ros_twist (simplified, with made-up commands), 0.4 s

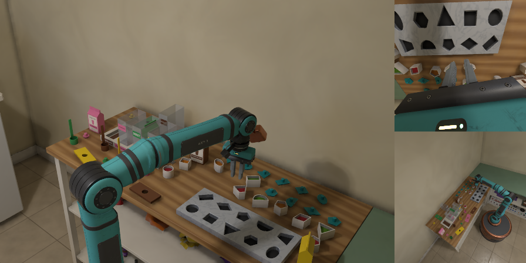R 580 66 193, 0 1 -100, -53 85 1, 20. Base. Camera -208 -942 1103, 45 74 -50, 86 -51 2

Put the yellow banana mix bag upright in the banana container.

twist: {linear: {x: 0.029, y: -0.231, z: -0.014}, angular: {x: 0.00, y: 0.01, z: 0.08}}
gripper: {position: 0.020}
cmd_vel: {linear: {x: 0.000, y: 0.000}, angular: {z: 0.000}}
